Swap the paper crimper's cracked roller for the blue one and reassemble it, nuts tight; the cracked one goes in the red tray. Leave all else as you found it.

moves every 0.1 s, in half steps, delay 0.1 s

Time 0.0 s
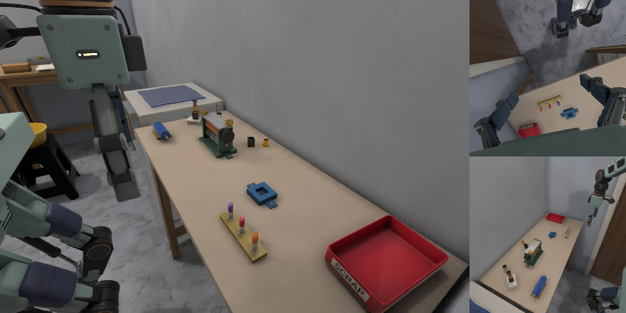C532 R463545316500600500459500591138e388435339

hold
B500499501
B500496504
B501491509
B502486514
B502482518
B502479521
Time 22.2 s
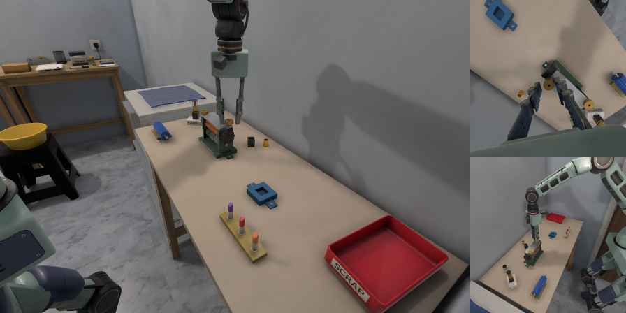C532 R499564408500600500401500512034e458456339

R500500500499610501500
R500500500500610500500e482496514
R500500500500610500500
R499500499501610501500
R499500501500610500500
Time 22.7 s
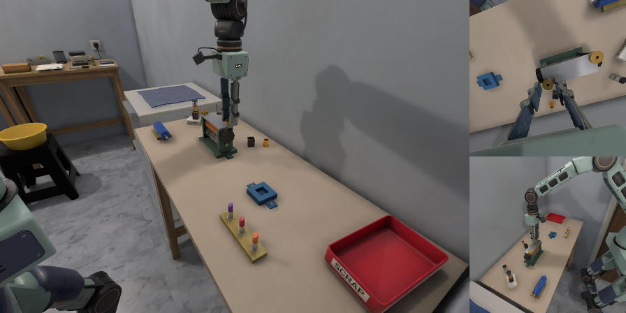C532 R499564408500600500460500592034e453455344

R500500500500610500500
R500500500500612500500
R500500500500610500500
R500500500500610500500
R500500500500610500500
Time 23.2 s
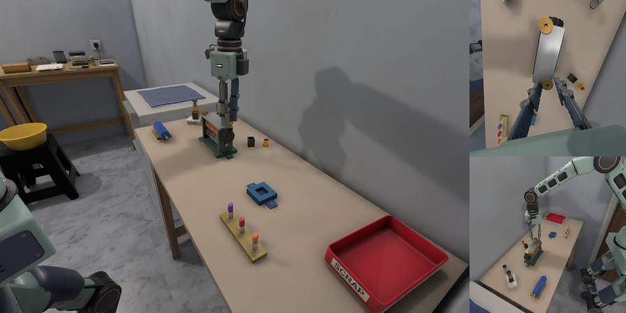C532 R499564408500600500560500580034e446454349

R500500500500610500500
R499500501500610500500
R500500500500610500500e484502515
R499500499499610501500
R499502499499606501500
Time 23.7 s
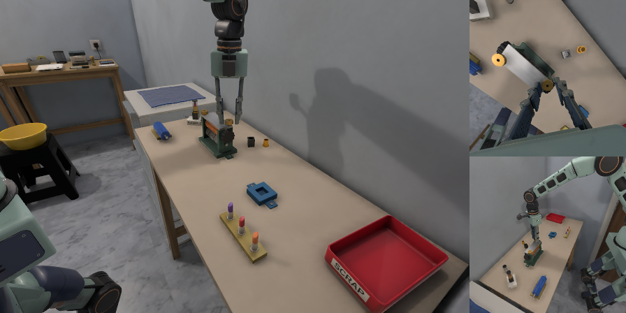C532 R499564408500600500599500488034e441454354

R499502501500568500500
R500500500500526500500
hold
hold
R500500500500500500475
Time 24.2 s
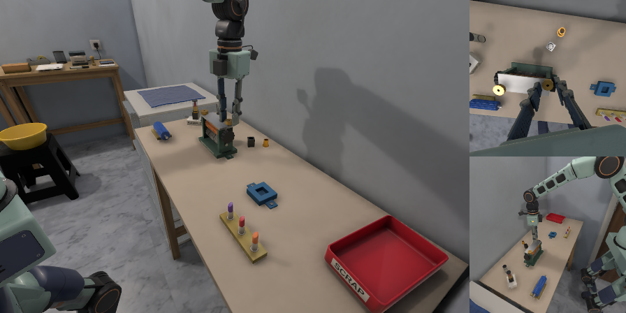C532 R499564408500600500580500440034e438455357

hold
hold
hold
hold
hold
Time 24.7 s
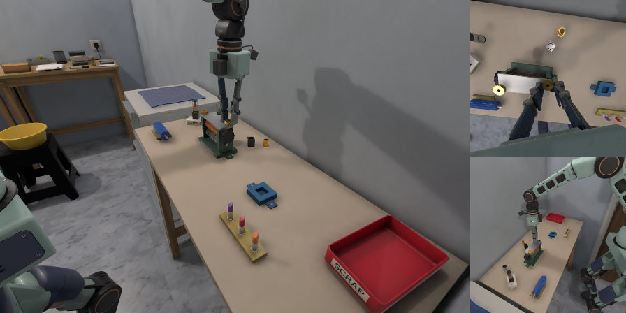C532 R499564408500600500580500440024e438455357

R500500500499494499500
R500500500499458499500
R500500500500414500500
R501500499501392499500
R501500499501390499500
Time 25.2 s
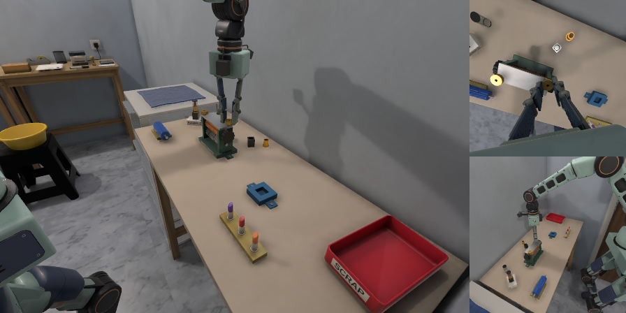C532 R499564408500600500598500480024e441454354

R501500499501392499500
R501500499501390499500
R501500499501390499500e526498477
R501500499501390499500
R501500499501390499500
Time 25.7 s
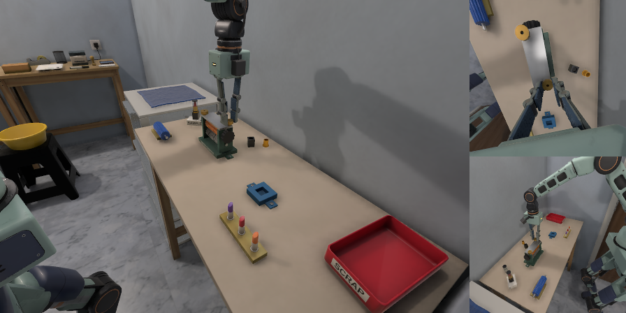C532 R499564408500600500567500575024e447454349

R503500500501390499500
R503500500501390499500
R503500500501390499500
R503500500501390499500
R503500500501388499500e527504476
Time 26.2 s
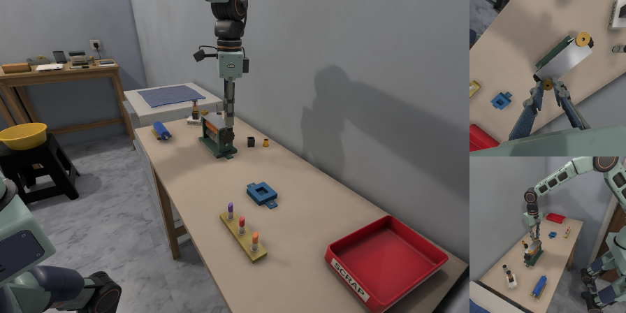C532 R499564408500600500480500598024e451455345

R503500500501390499500
R503500500501390499500
R503500500500390500500
R503500500500390500500
R503500500501392499500
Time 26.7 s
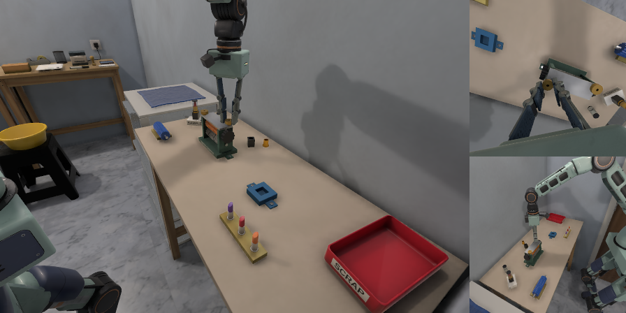C532 R498564408500600499402500521024e459457339

R503500500500390500500
R503500500500390500500e528516477
R503498500500388500500
R504498498500388500500
R504498498501390499500
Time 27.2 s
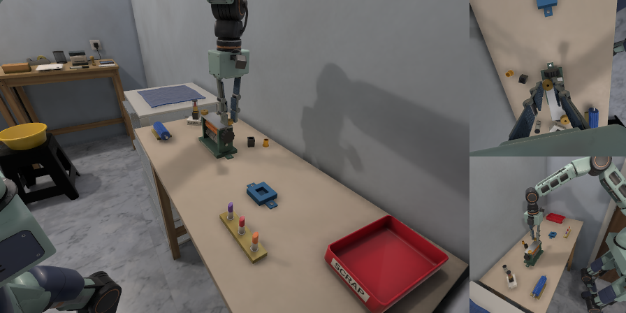C532 R498564408500600500433500426024e465461334

R504498498500390500500
R504498498500390500500
R504496498501388499500e527522479
R504496498500392500500
R506496500500392500500
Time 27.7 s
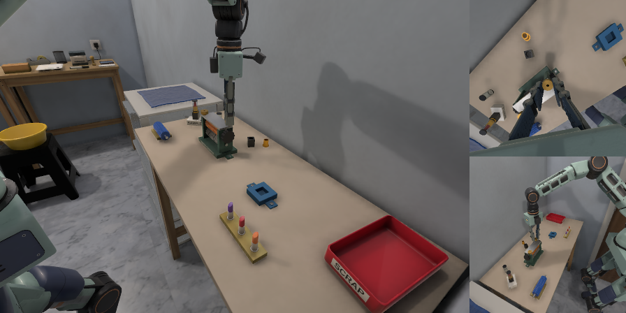C532 R498564408500600500522500402024e471465330

R504494498500394497500
R506494500501430499500
hold
hold
hold
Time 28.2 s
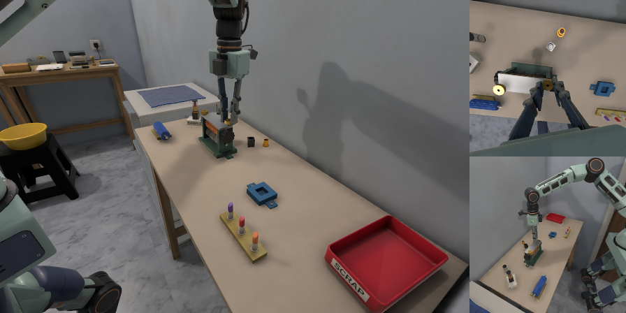C532 R498564408499600500581500441024e475469327

R500500500500500500500
hold
hold
hold
R500500500500500500500
hold
hold
hold
R500500500500500500510
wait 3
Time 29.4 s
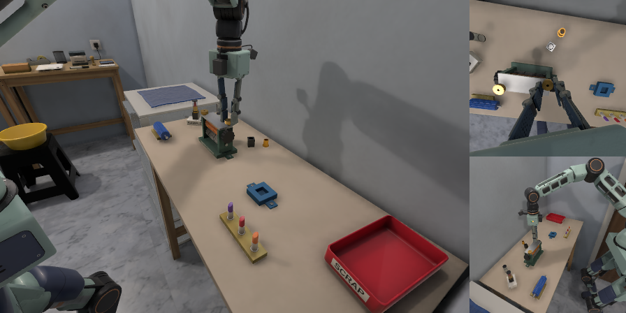C532 R498564408499600500581500442031e475469327

R500500500500508500500
R501498499501548499500
R503496500501590499500
R503496500500606500500
R500498500499610501500
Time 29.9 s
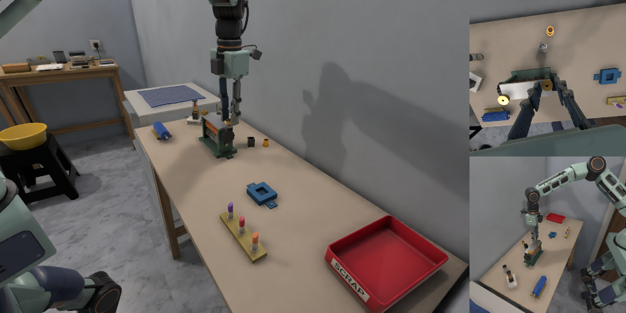C532 R499564408500600500556500417034e472466328

R500500500500610500500
R500498500500612500500e480482514
R499500501500610500500
R500500500500610500500
R500500500500610500500
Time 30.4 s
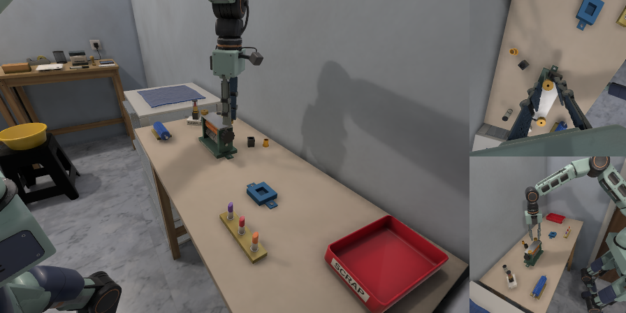C532 R499563408500600500456500410034e466461333

R500498500501610501500
R500500500500610500500
R500500500500612500500
R499500501500610500500e480492514
R499500499500610500500
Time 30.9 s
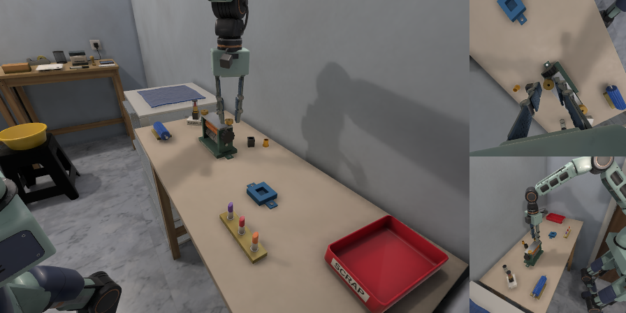C532 R499563408500600500400500493034e459457338

R500500500500610500500
R499500501500610500500
R499500501500610500500
R500500500500610500500
R500500500500610500500
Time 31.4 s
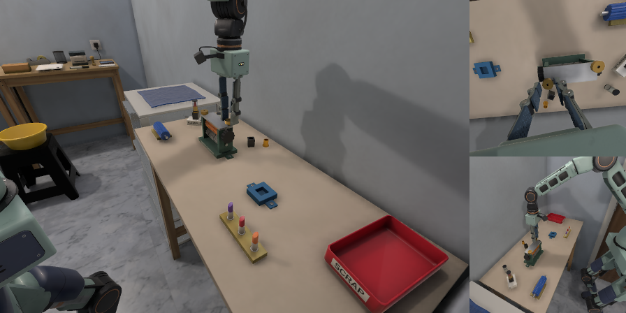C532 R499563408500600500444500583034e453455343

R500500500500610500500
R500500500500610500500
R500500500500610500500e484498512
R500500500500610500500
R500500497500612500500
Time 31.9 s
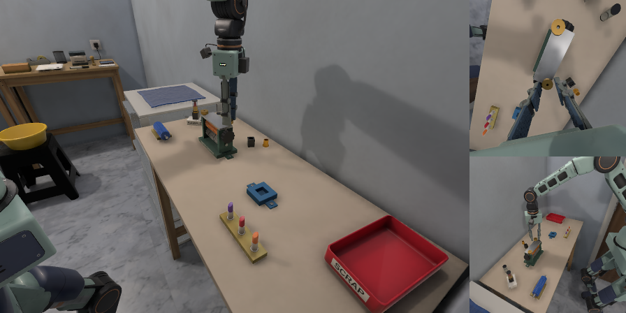C532 R499563408500600500543500590034e447454348

R499500501500610500500
R499502501500610500500
R500502500500610500500
R499502499500610500500
R500502500500610500500
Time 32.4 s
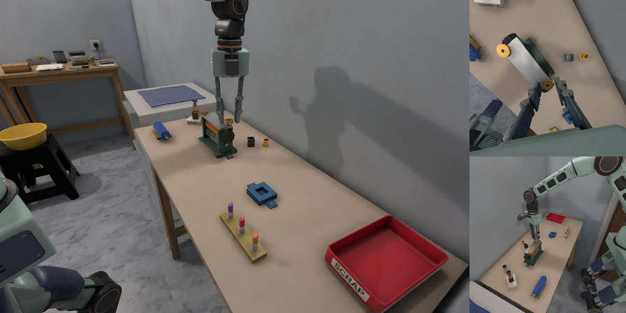C532 R499563408500600500600500507034e441454354

R500502500500602500500
R500502500500564500500
hold
hold
hold
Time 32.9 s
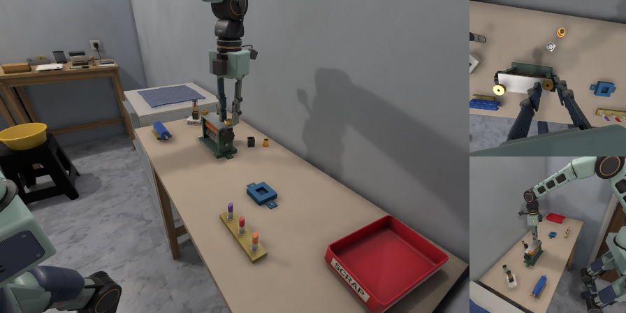C532 R499564408500600500580500441034e437455357

R500500500500500500475
hold
hold
hold
hold
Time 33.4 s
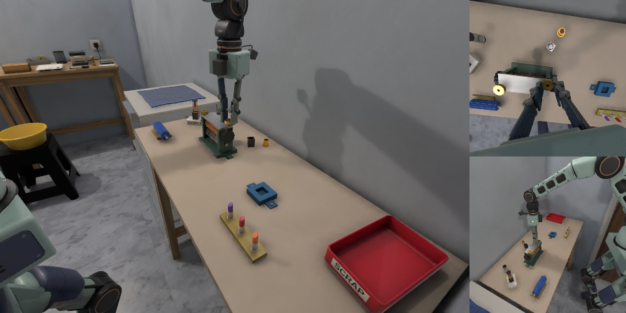C532 R499564408500600500580500441025e437455357

hold
R500500500500474500500
R500500500500430500500
R500500500500400500500e524496479
R500498500500392500500
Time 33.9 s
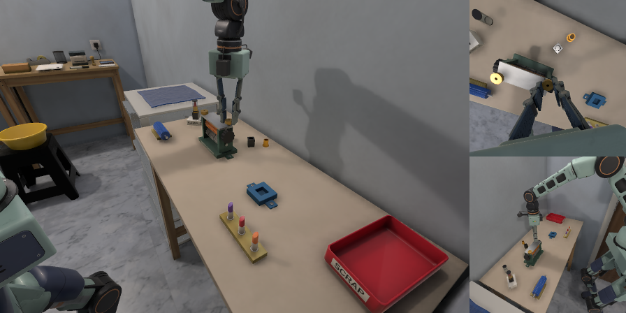C532 R499564408500600500596500472024e439455356

R500498500500390500500
R500498500500390500500
R501498499501390499500
R501498499501390499500
R501498499501388499500
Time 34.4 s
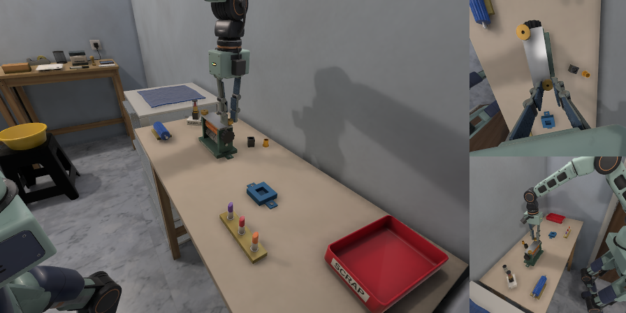C532 R499564408500600500573500568024e445454351

R501498499501390499500
R501498499501390499500e526502477
R503498500501390499500
R501498499501390499500
R501500501500392500500
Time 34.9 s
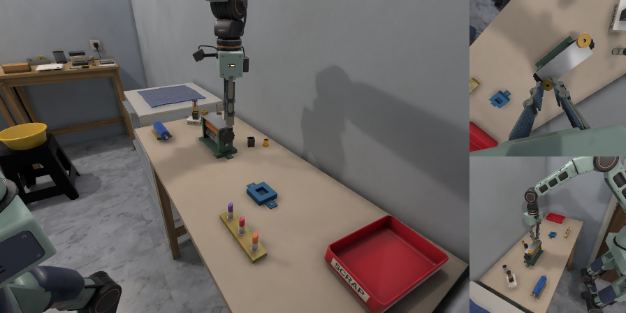C532 R499563408500600500476500597024e451454345

R501502501500392500500
R503502500500390500500
R503500500500390500500
R503500500499390499500e527508479
R503500500501390499500
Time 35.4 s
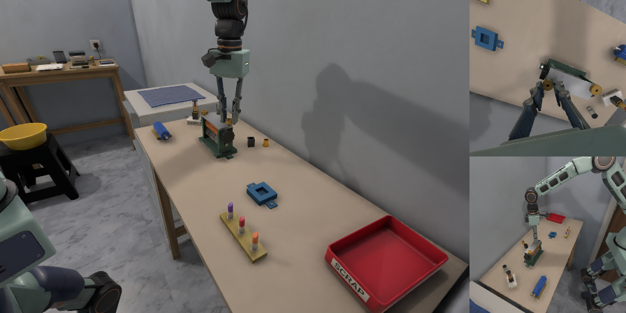C532 R499564408500600500404500529024e456456340

R503500500500390500500
R503500500500390500500
R503500500500390500500
R503500500501390499500
R503500500500390497500
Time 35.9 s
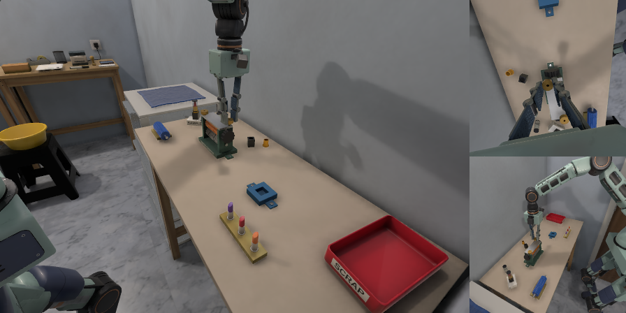C532 R499564408499600500427500432024e463459335

R503500500500388497500e526520480
R503500500500390500500
R503500500500390500500
R503500500499390499500
R504500498499390499500
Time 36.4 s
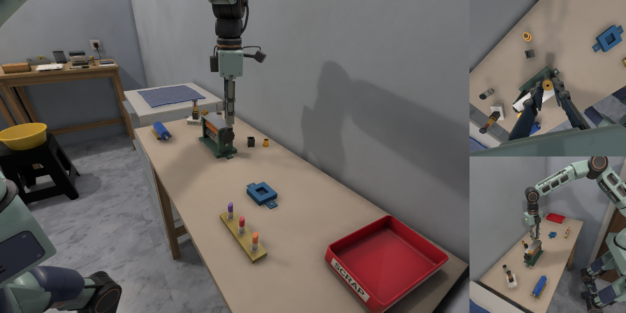C532 R498563408500600500533500405024e471465330

R504500498500388500500
R504500498500414500500e522520485
R504500498500460500500
hold
hold
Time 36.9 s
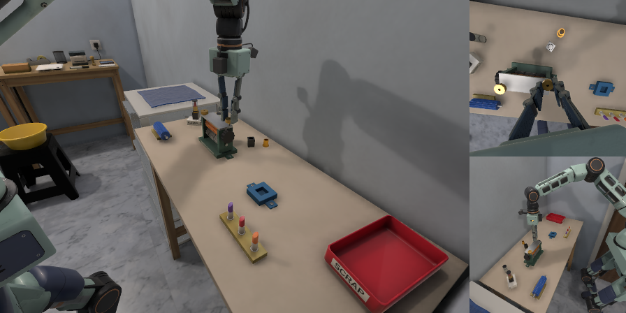C532 R498563408499600500581501441024e475469327

R503500500
R503498500
hold
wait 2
R501482499500522497500
R495468493500546497500
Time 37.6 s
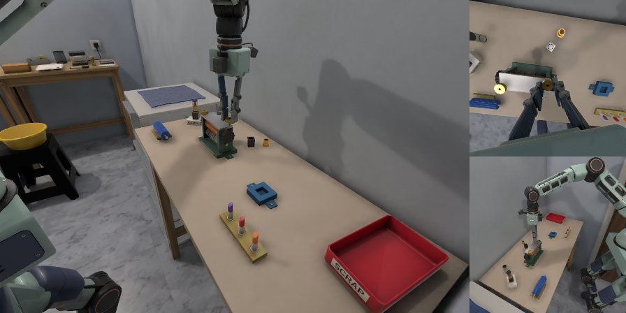C532 R498563408499600500580500440024e474468327

R468470479500566500500
R443484462500578503500
R428496452499584501500
R425506449499586501500
R434528454499586501500
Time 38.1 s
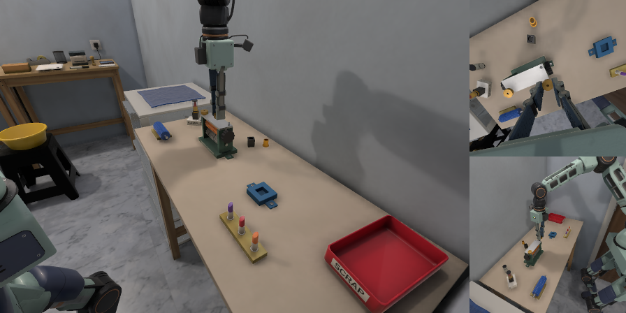C532 R486557400501600500524500403024e461452321

R444548461500586503500
R462568474501586501500e484492515
R479582487500586500500
R493588496499586501500
R497584500500586500500
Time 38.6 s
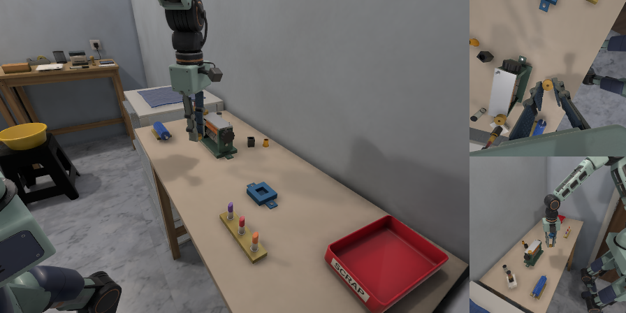C532 R475572392500600500453500412024e456449324

R500568500501586499500
R500548500501582499500
R500534500501566501500
R500524500500544500500
R500512500500522500500
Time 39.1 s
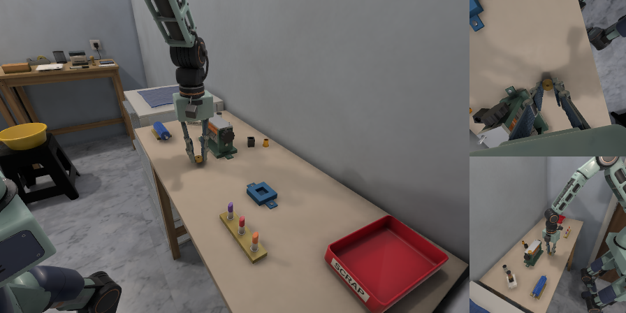C532 R475589392500600500405500468024e456453336

hold
hold
R500500500500500500500
hold
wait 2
R501500501500500500521
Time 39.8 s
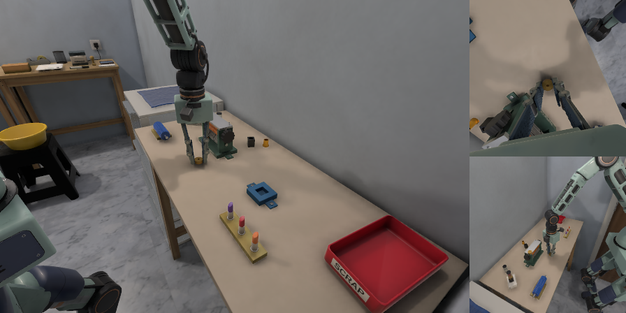C532 R475590392500600500402500478024e456453337

hold
R500500500
hold
hold
hold
R500480500500508500500
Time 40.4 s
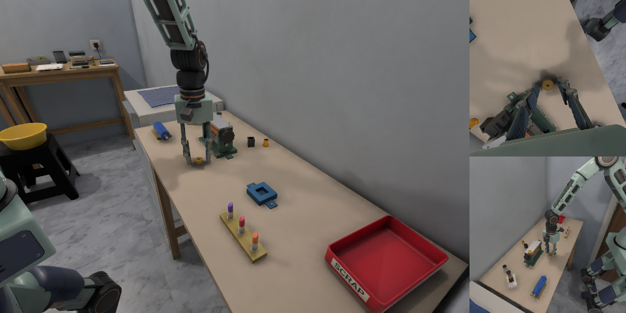C532 R475590392500600500402500478045e456454337

R499456499500522500500
R499434499500548500500
R499426499500572500500
R499420501500582500500
R499422504499584501500
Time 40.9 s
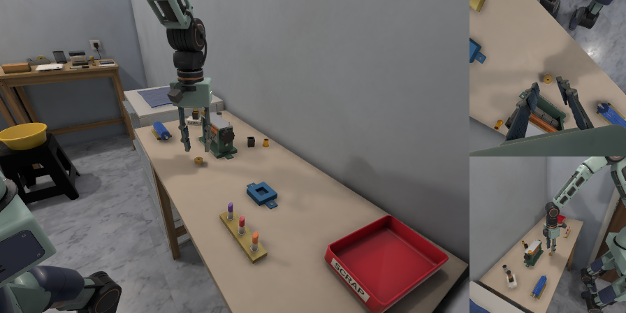C532 R475575392501600500402501520045e444444333

R501426520499584501500
R502434540500584500500
R503458559500584500500
R504478573500586500500
R505494579500584500500
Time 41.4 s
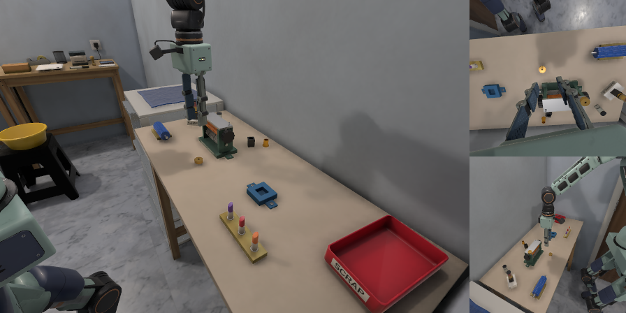C532 R476558400500600500440500580045e438442335

R505498582501584501500
R505500582501586501500
R505504579500584500500e505538558
R502518566501584499500
R503532551501580499500
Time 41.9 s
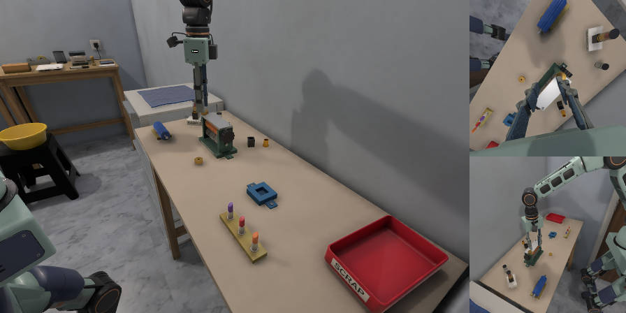C532 R477558422500600499516501599045e439451352

R502534528501560499500
R502528510501536499500
R500516500503518500500
hold
R500500500500500500500
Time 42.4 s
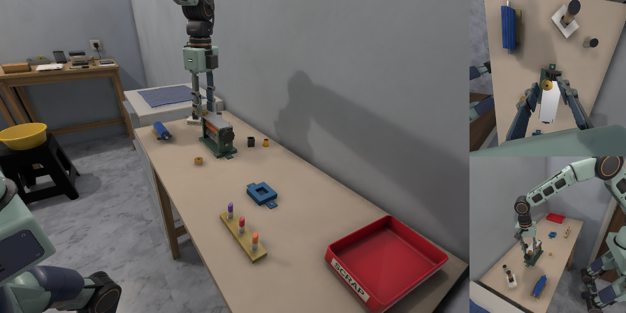C532 R478565429500600500560500580045e438457360

hold
hold
R499500499500500500464
hold
R500498500
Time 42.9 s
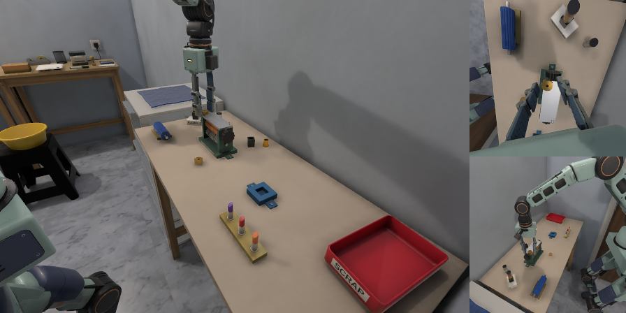C532 R478565429500600500560500580040e438457360

hold
hold
hold
R501500501500492500500
R501500501500454500500
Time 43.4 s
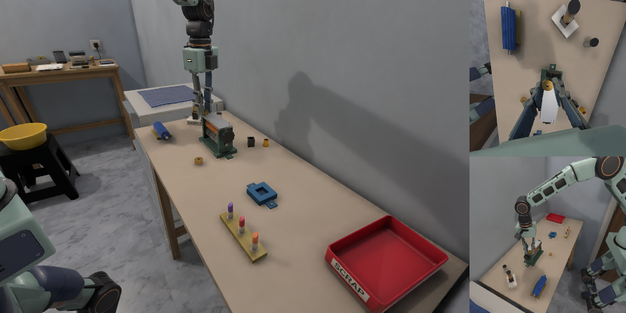C532 R477565429500600500560500580024e438457360

R501500501500412500500
R501500501500394500500
R501500501500392500500
R501500501500392500500
R503500500500390500500
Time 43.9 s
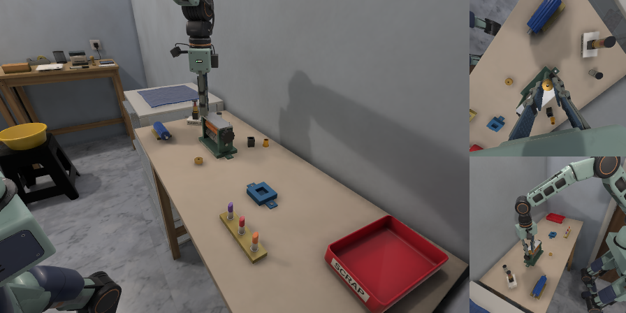C532 R477565429500600499480501598024e444458357

R503498500500390500500e533506481
R503498500500392500500
R503498500500390500500
R503498500500392500500
R503498500500392500500
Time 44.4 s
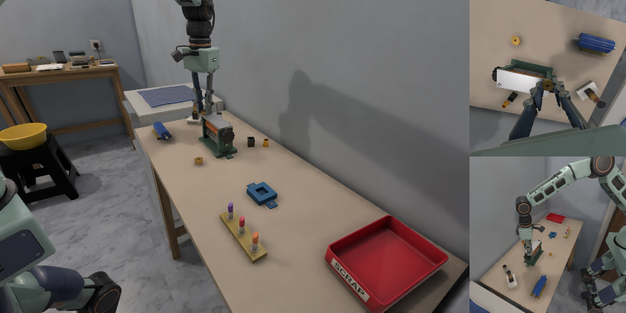C532 R477565429500600500409500542024e450459353

R504498501500392500500
R504498501500392500500
R504498501500392500500
R504498501500392500500e530516484
R504498501500392500500
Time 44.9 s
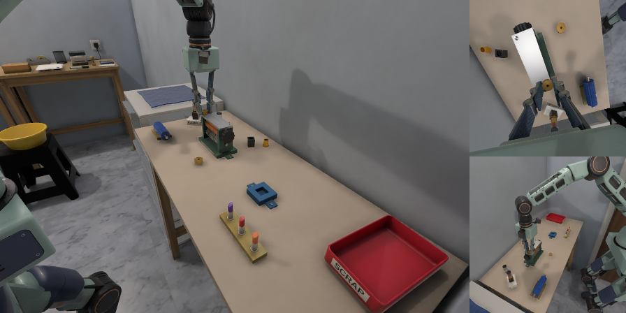C532 R477565429500600500417500445024e456462350

R504498501500392500500
R504498501500392500500
R504498501500390500500
R504498501501390499500
R504498501501394499500e528524487
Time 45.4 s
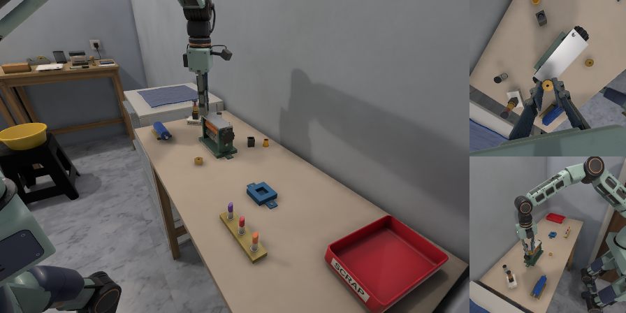C532 R477565429500600500505500400024e463467347

R506498500501394499500
R506498500501390499500
R507498501501398499500
R507498501501438499500
R507498501501478499500
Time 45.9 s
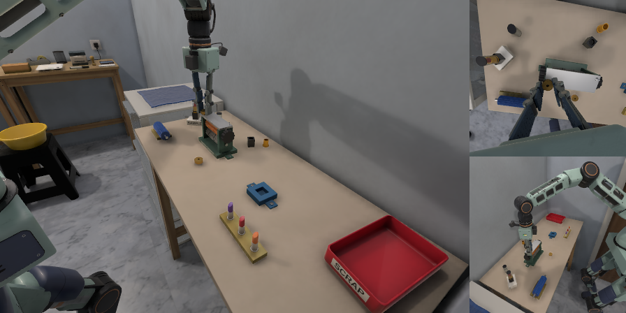C532 R477565429500600500589500455024e470473344

hold
hold
R500500500500500500500
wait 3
R501500499500500500510
hold
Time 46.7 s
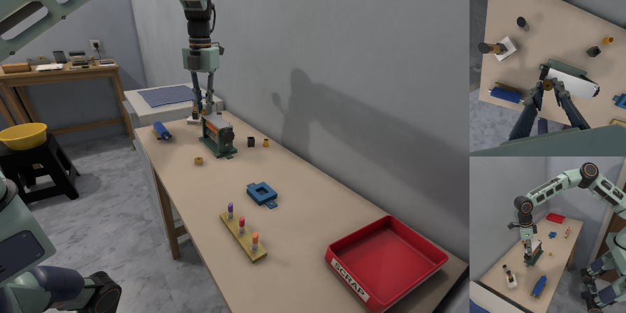C532 R477565429500600500591500459024e470473344

hold
hold
R499500501500504500500
R501500501500540500500
R504498501500584500500
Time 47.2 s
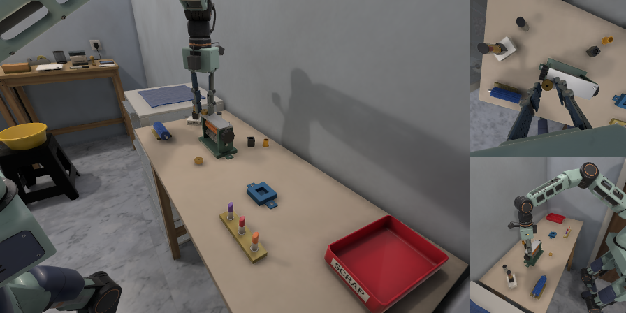C532 R477565429500600500591500458034e470473344

R501498501500604500500
R500500500500608500500
R500500500500612500500
R500500500500612500500e479482508
R499500501500612500500
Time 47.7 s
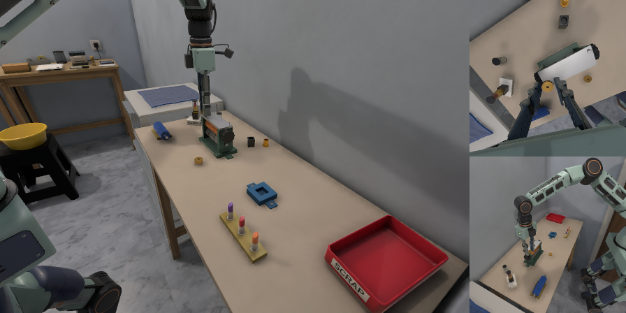C532 R478565429500600500511500401034e463466347

R500500500500610500500
R499500499500610500500
R499500499500610500500
R500500500500610500500
R500498500500612500500e478490510
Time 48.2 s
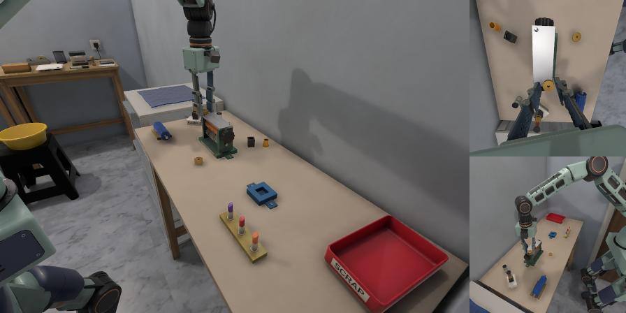C532 R478565429500600500426500432034e457463350

R499500501500610500500
R500500500500610500500
R500500500500612500500
R500500500500612500500
R500500500500610500500
